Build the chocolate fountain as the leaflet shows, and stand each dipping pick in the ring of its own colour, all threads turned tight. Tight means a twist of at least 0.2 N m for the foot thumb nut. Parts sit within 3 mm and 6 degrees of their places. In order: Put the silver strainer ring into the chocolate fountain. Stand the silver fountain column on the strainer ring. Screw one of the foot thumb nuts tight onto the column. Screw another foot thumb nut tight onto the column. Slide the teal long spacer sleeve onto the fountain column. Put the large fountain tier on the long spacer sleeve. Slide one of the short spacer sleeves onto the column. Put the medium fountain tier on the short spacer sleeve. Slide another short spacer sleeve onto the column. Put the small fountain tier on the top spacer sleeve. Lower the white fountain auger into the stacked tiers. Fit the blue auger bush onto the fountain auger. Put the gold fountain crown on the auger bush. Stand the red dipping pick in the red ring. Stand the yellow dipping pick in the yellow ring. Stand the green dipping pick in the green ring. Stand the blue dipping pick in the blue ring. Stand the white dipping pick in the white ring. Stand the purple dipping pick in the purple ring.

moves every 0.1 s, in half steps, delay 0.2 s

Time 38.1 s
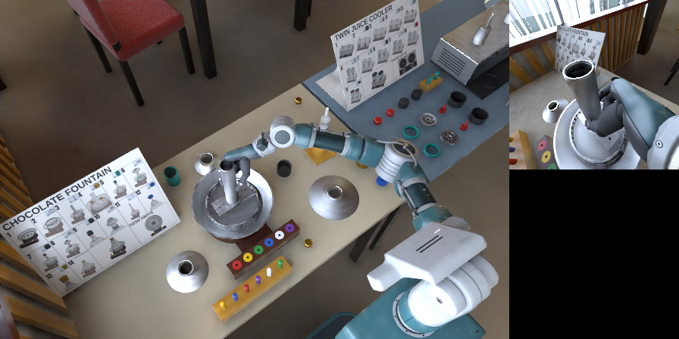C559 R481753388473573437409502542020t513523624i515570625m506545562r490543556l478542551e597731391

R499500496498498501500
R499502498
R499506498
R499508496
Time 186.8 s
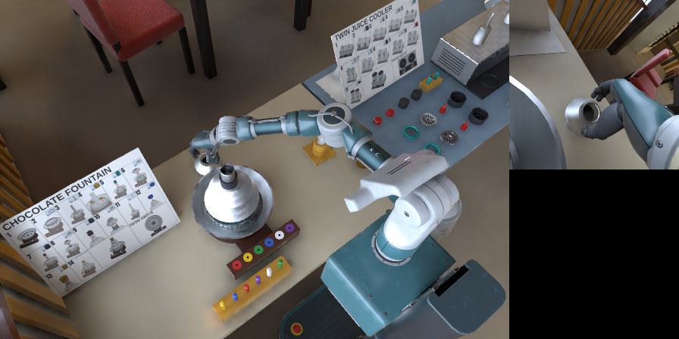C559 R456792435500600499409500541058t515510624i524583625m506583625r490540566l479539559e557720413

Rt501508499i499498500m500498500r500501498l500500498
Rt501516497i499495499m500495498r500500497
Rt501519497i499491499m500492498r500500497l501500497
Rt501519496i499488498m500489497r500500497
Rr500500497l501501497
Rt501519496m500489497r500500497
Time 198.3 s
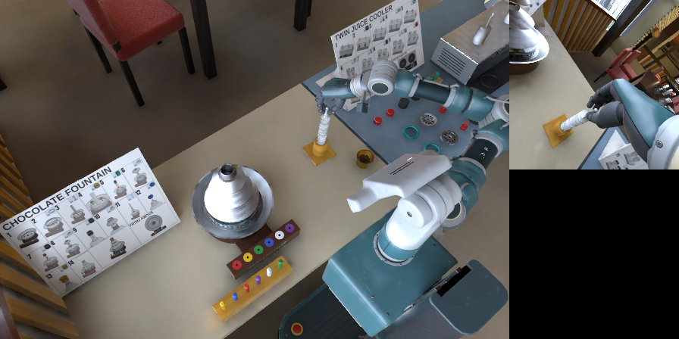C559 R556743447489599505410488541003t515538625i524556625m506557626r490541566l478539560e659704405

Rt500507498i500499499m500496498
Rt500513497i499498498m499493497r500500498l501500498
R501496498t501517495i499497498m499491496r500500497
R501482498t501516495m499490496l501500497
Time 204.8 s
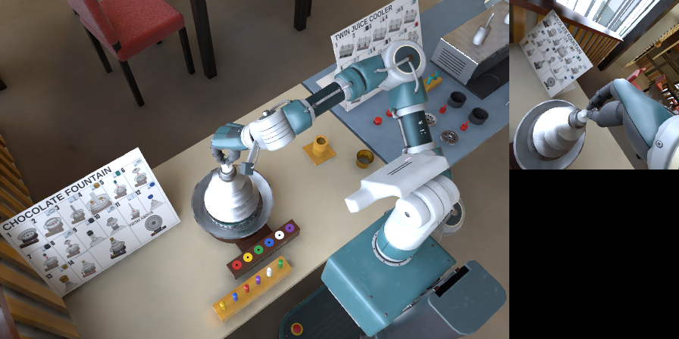C559 R481719386487599506410486540000t516540624i523551624m507557626r490543556l478541551e583666414

R501526496
R501520496
R499518498
R499510498
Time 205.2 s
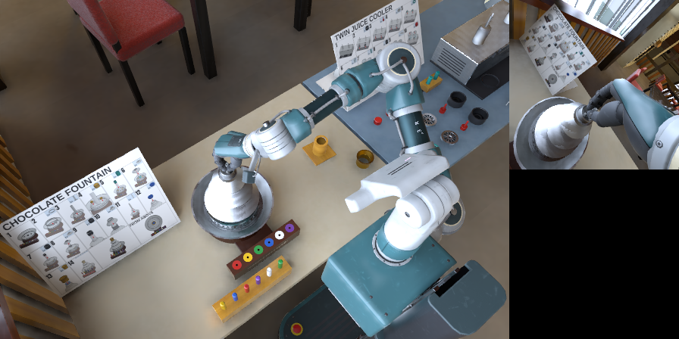C559 R482727386486599506410485540000t516540624i523551624m507557626r490543556l478541551e582670416

hold
hold
R499500498
hold
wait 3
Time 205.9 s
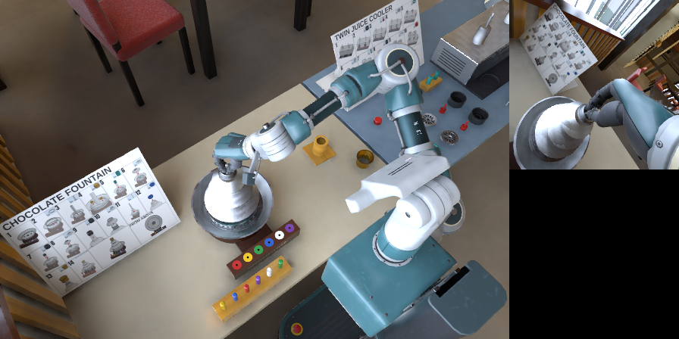C559 R482727386486599506410485540000t516541624i523551624m507557626r490543556l478541551e581670416

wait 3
Rt498509497m499493497
Rt499503499i500499500m500498499
Rt500499500i500501500m500501500
Rt500498500i500502500m500501500
Rt500498500i500503500m500502500
Rt499498500i500503500m500502500
Rt499493500i500507501m500506500r500499502l500499501
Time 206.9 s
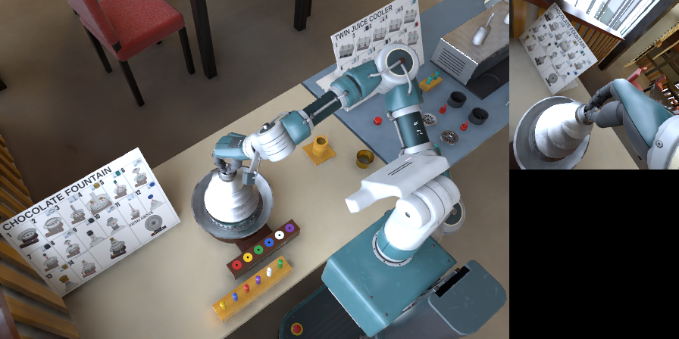C559 R482727386487599506410485540002t516539625i523552624m506559626r490543556l478541551e581670416

Rt499489500i500511501m500509500r500498503l500499503
Rt499489500i501510501m500506500r501497505
R501498496t499488500m500502499r500499506l501499505
Rt499488501r500499505
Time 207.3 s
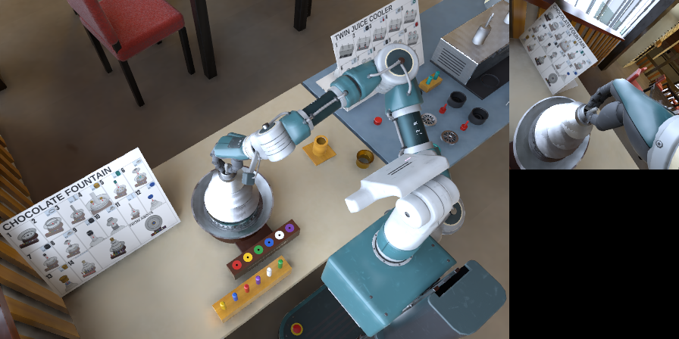C559 R481727386486599506410485540013t515535624i523561625m507566626r490542558l478540553e581670416

Rt500491501i500501500r500500504l500500503
R499496498t500500501l500500502
R499484498t501503500r500500502l500500502
R499468498t500504500
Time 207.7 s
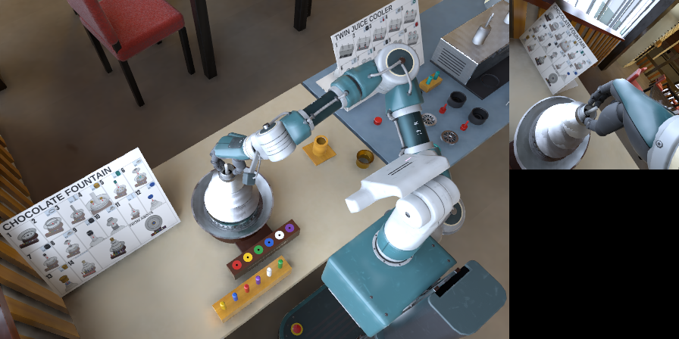C559 R482727386486599506410485540027t515523624i524565625m506566625r490540565l478540557e582670416

R501450498
R501440498t500497500i500504500m500504500
R499446498t500491500i500510500m500509500l501499501
R499460498t500486500i500515500m500514500
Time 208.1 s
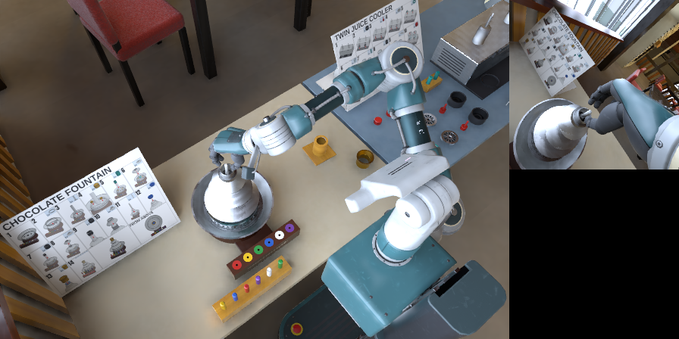C559 R482718386486599506410485540025t515526625i524566625m506567625r490540566l478540559e583667415

R499480498
hold
hold
hold
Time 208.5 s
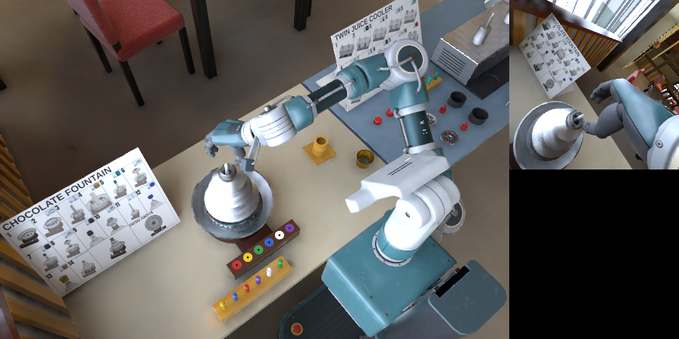C559 R482713386487599506410485540051t515514625i524580625m507580625r490540566l479539560e584665414

B499500500
B492503500
B478507500
B463512500
B451516501
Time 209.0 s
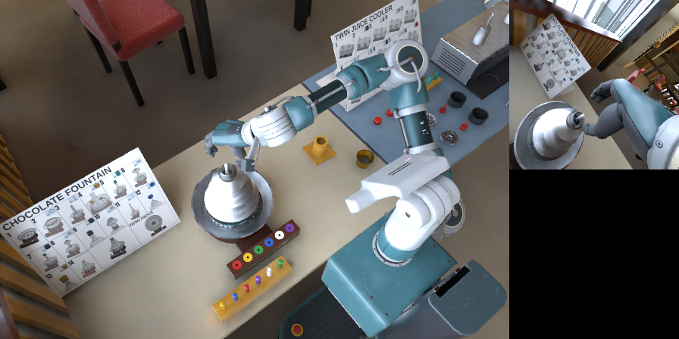C559 R482713385487599505410486540053t515513625i524581625m507581625r490540566l479539560e584665413

B443519501
B440520501
B442519500
R499502502 B448517500
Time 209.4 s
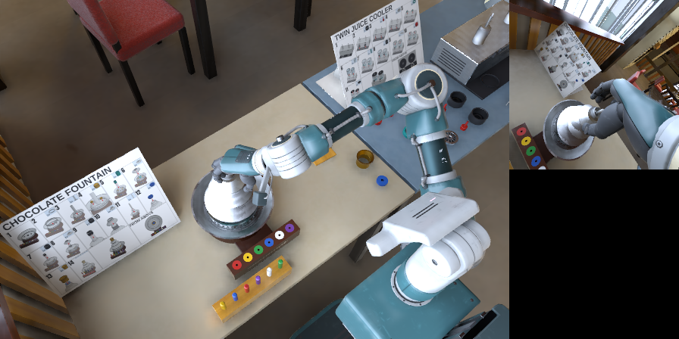C559 R490713360486599506409485540053t515513625i524581625m507581625r490540566l479539560e592665388

Re504498499 B457514500
B469511500
B483506500
R498502501500500500500
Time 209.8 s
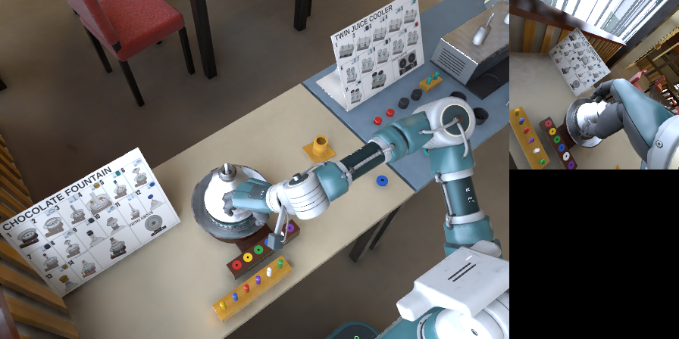C559 R495713343486599506410485540053t515513625i524581625m507581625r490540566l479539560e597665373

hold
hold
hold
hold
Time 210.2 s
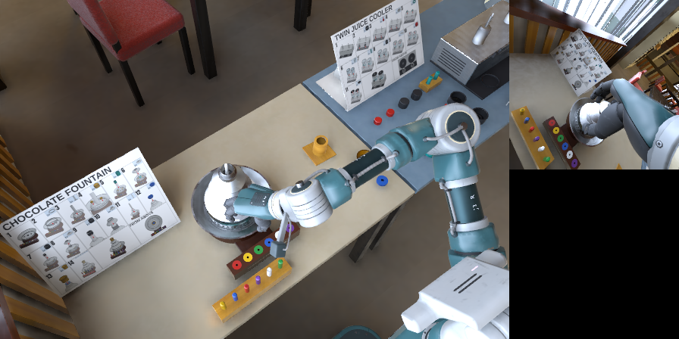C559 R496713341486599506410485540053t515513625i524581625m507581625r490540566l479539560e598665368

hold
hold
hold
R513496506
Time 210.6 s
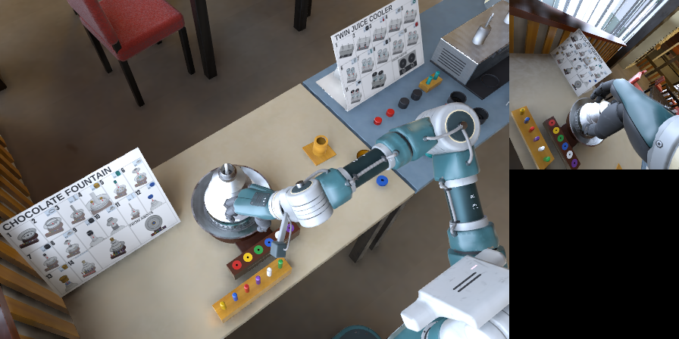C559 R496713341486599506410485540053t515513625i524581625m507581625r490540566l479539560e598665368

R531494516
R553498531
R571510542499500498500
R582522552e594530522
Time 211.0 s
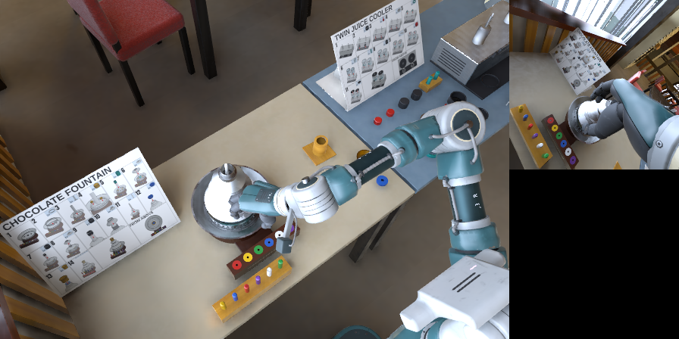C559 R502712344486599506410485540053t515513625i524581625m507581625r490540566l479539560e605666370

R588532556e603536519
R589536557499500498500e607544514
R589540557499500496500e605550507
R588544556499500496500e602554500
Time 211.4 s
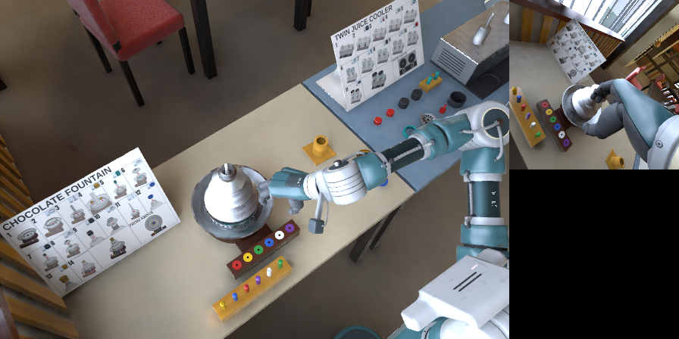C559 R517717355487599505410486540053t515513625i524581625m507581625r490540566l479539560e620671373

R588544554499500496500e602558494
R588546554499500496500e601558485
R586548553499500496500e597556477
R584550555499500496500e590556471
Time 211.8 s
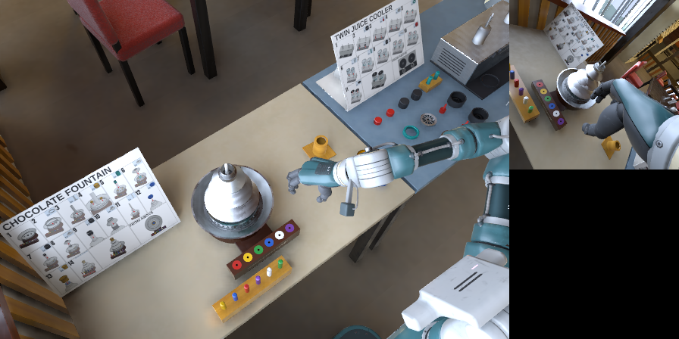C559 R538727368490599504409489540053t515513625i524581625m507581625r490540566l479539560e647685373

R584550555497500495500e586554465
R584552555e579552459
R584554553499500496500
R584556553499500496500
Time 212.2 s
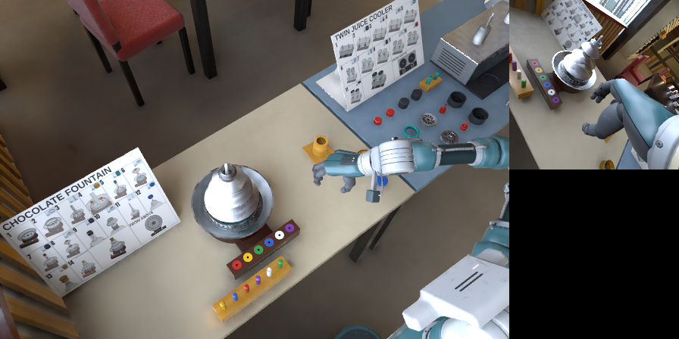C559 R556738380492600503409492540053t515513625i524581625m507581625r490540566l479539560e664695366

R582556552499500496500
R582558552499500496500
R580558552499500496500
R580562552
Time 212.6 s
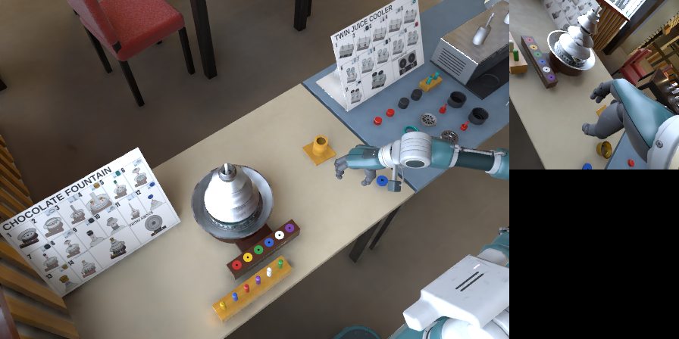C559 R571748390495600502409494540053t515513625i524581625m507581625r490540566l479539560e674702359

R579564551499500498500
R577568549499500496500
R573570547
R570576544501500496500
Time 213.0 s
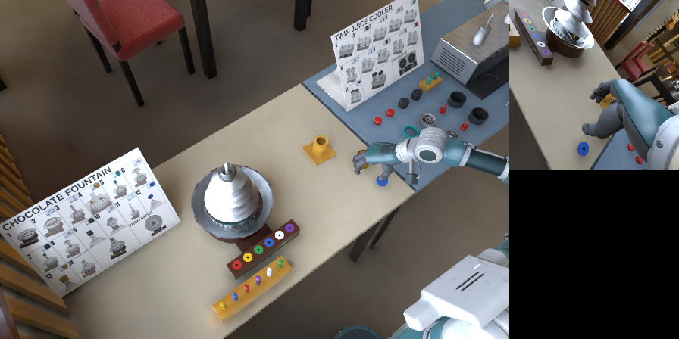C559 R588762401497600501409497540053t515513625i524581625m507581625r490540566l479539560e682708351

R565580541
R553582533499502498500
R541578525
R523564513501500498500
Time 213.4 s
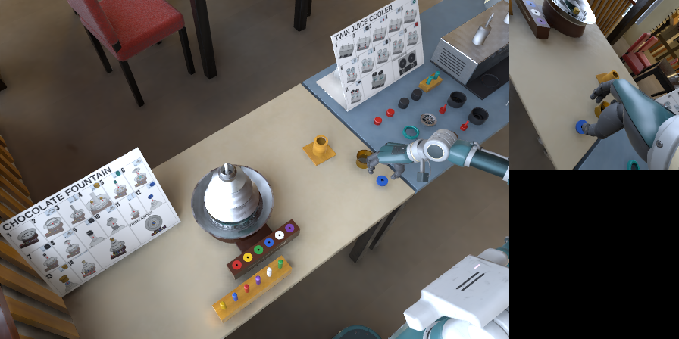C559 R602778410499600500408499540053t515513625i524581625m507581625r490540566l479539560e684709348

R511546503
R502522499
hold
hold
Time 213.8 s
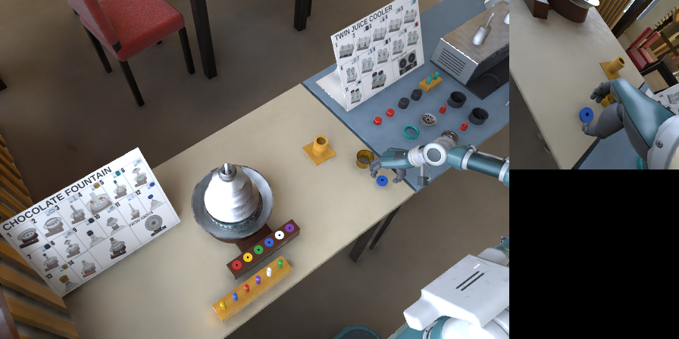C559 R607790413500600500409500540053t515513625i524581625m507581625r490540566l479539560e682709351

R499498498
hold
R499506504
R498514508
R498524506501500498500
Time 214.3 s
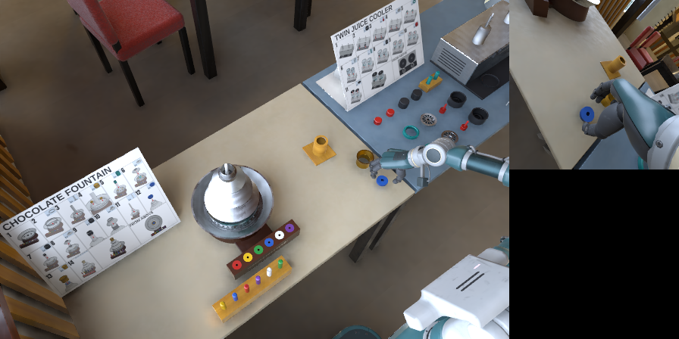C559 R607791413500600500409500541053t515513625i524581625m507581625r490540566l479539560e682709351

R499530502t500505500i500497500m500498500
R499530498t500510500i500492500m500492500
R501524498t500513500i500488500m500488500
Rt500510500i500488500m500488500
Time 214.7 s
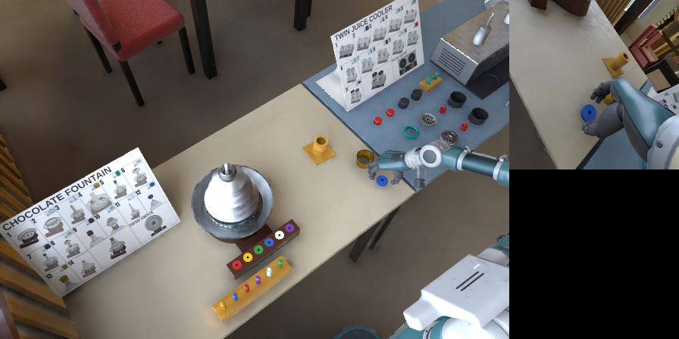C559 R607796415500600500409500540050t515515625i524580625m507580625r490540566l479539560e679710354

R499502496t500503499i500498500m500499500l500500499
Rt501506498i500499499m500499499r500500498l500501498
Rt501511497i499499499m500498498r500500497l501500497
Ri499497499m500496499r500500497l501500497
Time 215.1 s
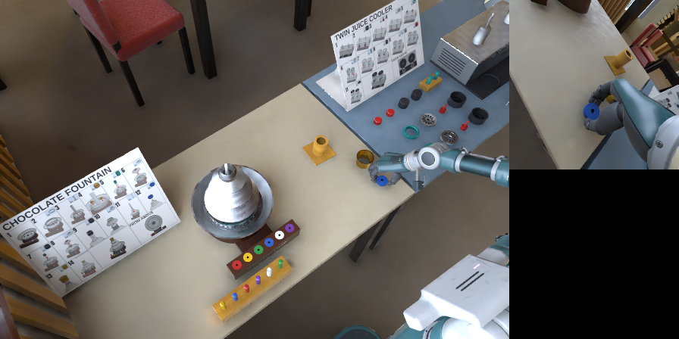C559 R607799415500600500409500540033t515523624i524571625m507572625r490540566l479539559e678710355

R499498498i499495499m499494498r500500497l501500497
Rt500505499i500496499m500496499r500500497
Rr500500497l500500498
Ri500497500r500500497l500500498
Rl500500498
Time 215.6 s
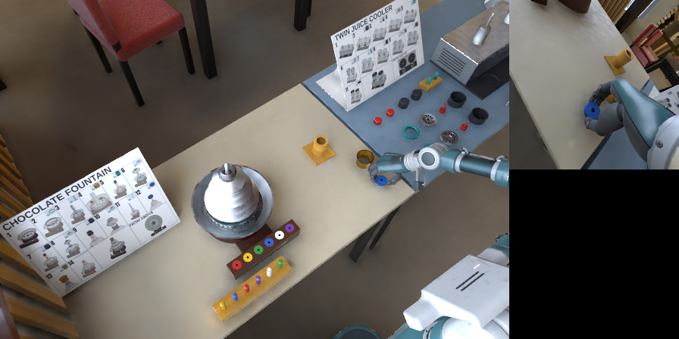C559 R607799415500600500409500540031t515525624i524570625m506572625r490540561l479539555e678710355

hold
R499496498r500501498l500501498
hold
hold
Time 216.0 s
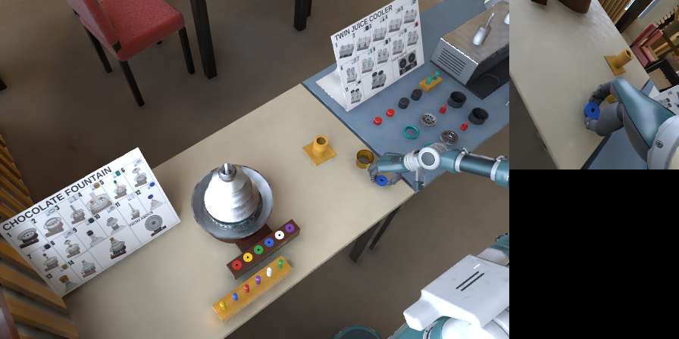C559 R607799415500600500409500540031t515525624i524570625m507572625r490540559l479539553e678710355

R499498498r499501499l500501499
hold
R499488498
R499472498r500502499
R493448496
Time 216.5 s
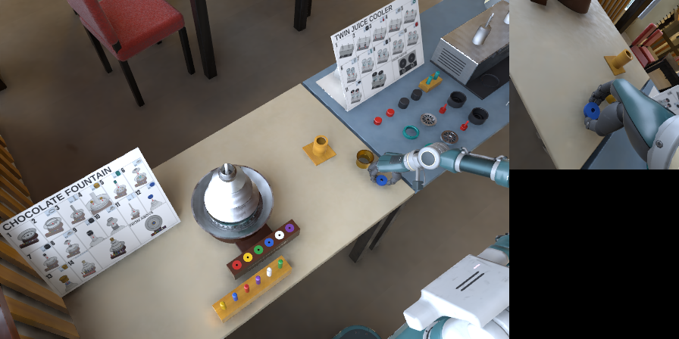C559 R606798415500600500409500540031t515525624i524570625m507572625r490541557l478541551e678710355

R481424492
R464410489
R443406487
R427410484
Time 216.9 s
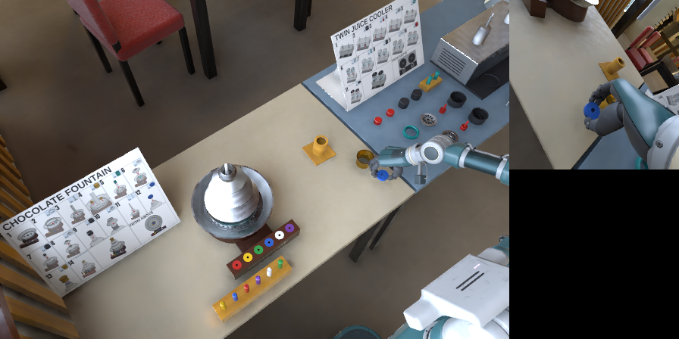C559 R604787414500600500409500541031t515525624i524570625m507572625r490543556l478541551e680709352

R418414481
R411420477
R408426478
R405430477e450468541
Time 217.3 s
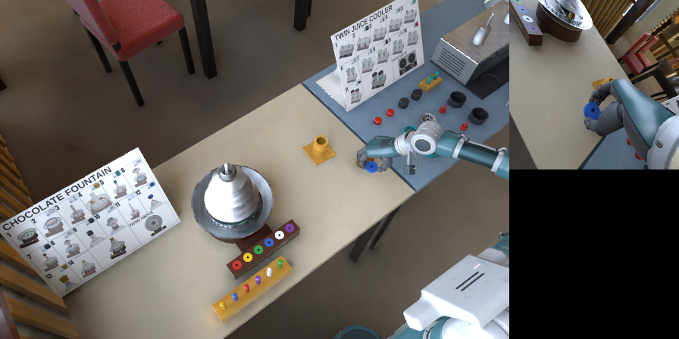C559 R589769411500600500409500541031t515525624i524570625m507572625r490543556l478541551e678708355

R405432477e445462544
R403432477e439458542
R401438476
R401440476
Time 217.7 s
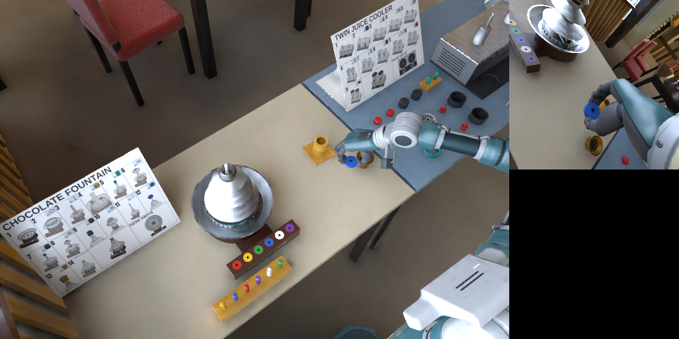C559 R570754407500600500409500541031t515525624i524570625m507572625r490543556l478541551e669702364

R399442475t499505499
R399442475
R397442475
R397444475e409460523
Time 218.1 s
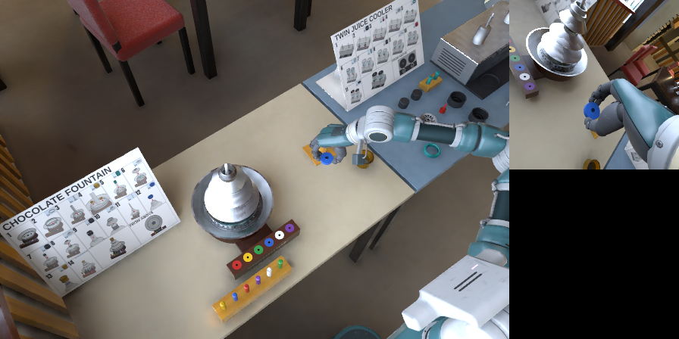C559 R549743403501600500409501540032t515524624i524570625m507572625r490543556l478541551e653694372

R396446477e407456516
R396448477
R397450475
R395450474
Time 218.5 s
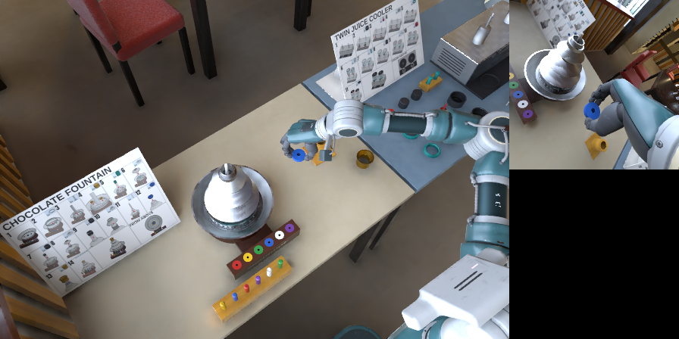C559 R528731399501600500409501540032t514524624i524570625m507572625r490543556l478541551e634685377

R393452474e396470491
R393456474e394472484
R391458473t501506499e392478478
R395466474
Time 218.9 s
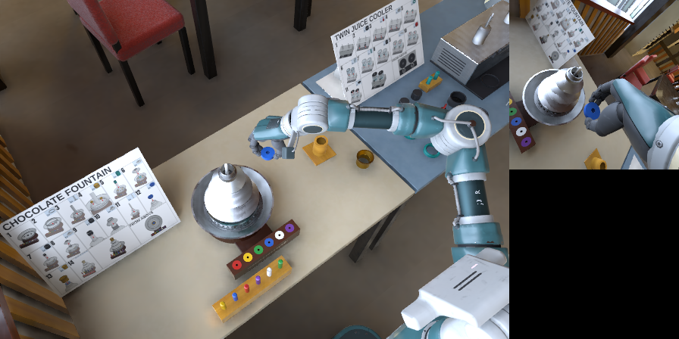C559 R503721393501600499409501540032t514524624i524570625m507572625r490543556l478541551e608677376

R403476477501502502500
R422492482t501507499i499496499m499495499l500501500
R450508487t501508499
R475514492502500501500t501510499i499495499m500494499
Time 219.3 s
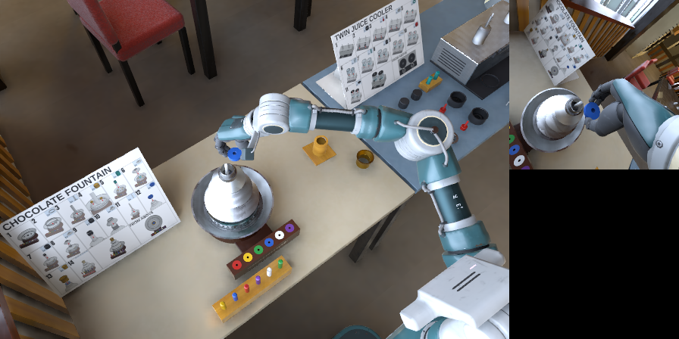C559 R485716389500600499409500541032t515524624i524570625m507572625r490543556l478541551e592676372

R493508496t500506499i500497499m500497499
hold
hold
Rt500507499i500498500
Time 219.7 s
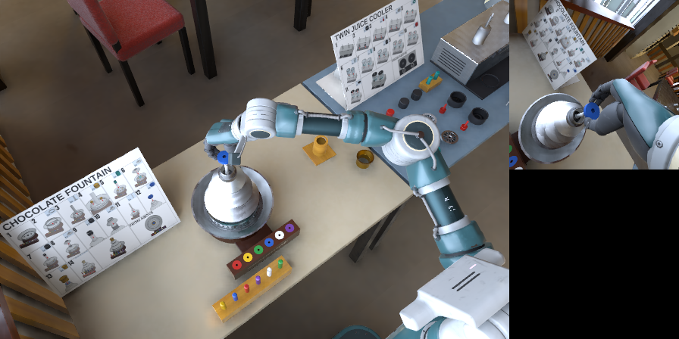C559 R480718389500600500409500541031t515524624i524570625m506571625r490543556l478542551e585677370

hold
hold
R501500496
hold
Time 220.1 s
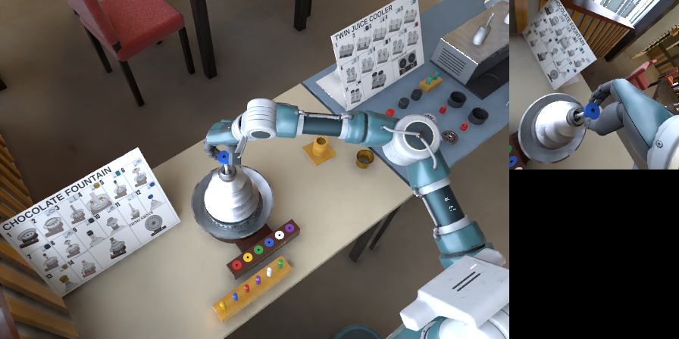C559 R480718389500600500409500541031t515524624i524570625m506572625r490543556l478542551e585677370

hold
hold
R501504490499500498500
R503510482
R501516484499500498500
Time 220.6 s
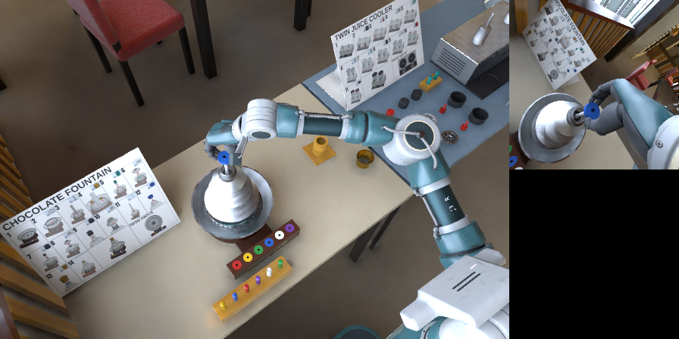C559 R481718388500600500409500541031t515524624i524570625m506572625r490543556l478542551e585677370

R500518492
R501522496e498504501
R501524496
R501522496
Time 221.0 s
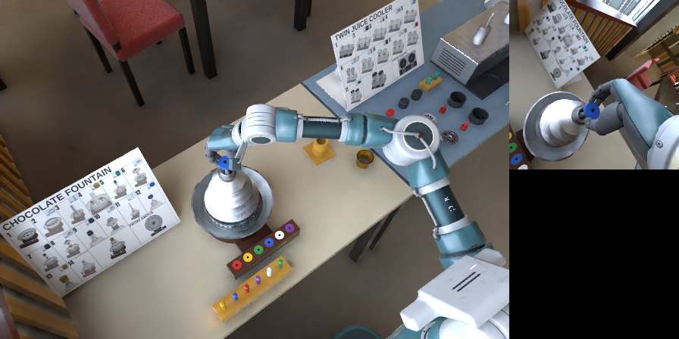C559 R481721386501600499409502541031t515524624i524570625m506572625r490543556l478542551e585678370

R501522496
R501520496
R501518496
hold
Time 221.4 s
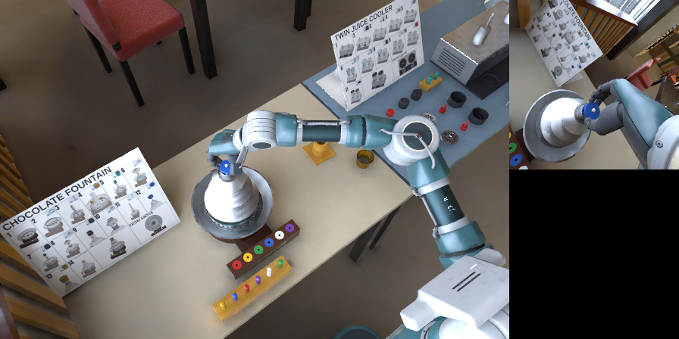C559 R481727386501600499409502541031t515524624i524570625m506572625r490543556l478542551e586679371

R499504496
R499500496i499496499m500495499
hold
Rt500505499i499497499m500497499
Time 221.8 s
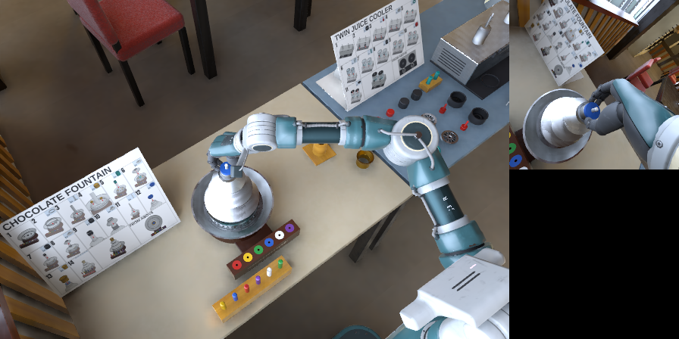C559 R481728386501600499409502541031t514525624i524570625m506572625r490543556l478542551e586680371

Rt500502500i500499500m500499500
Rt500499500i501501500m500501500
Rt500499500i501502500m500501500
Rt500498500i500502500m500502500
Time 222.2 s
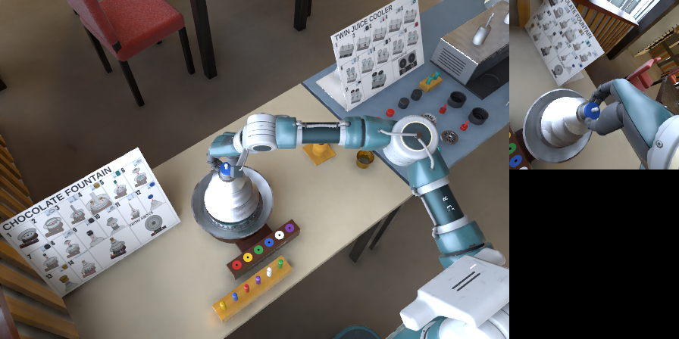C559 R481728386501600499409502541033t514524625i524571625m506573625r490543556l478542551e586680371

Rt500497500i500503500m500503500
Rt501493500i500506500m500506500r500499501l500499501
Rt501492500i500507500m500506500r500500503l500500503
Rm500503500r500499504l500499504
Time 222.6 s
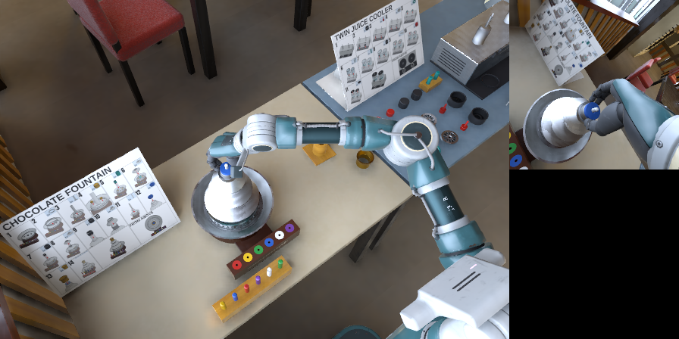C559 R481728386501600499409502541040t514521625i524575625m506576625r490543556l478542551e586680371

Rr500499503l501498506
Rr500497504
Rr500498504l500499502
R501496498r500498503l500500502
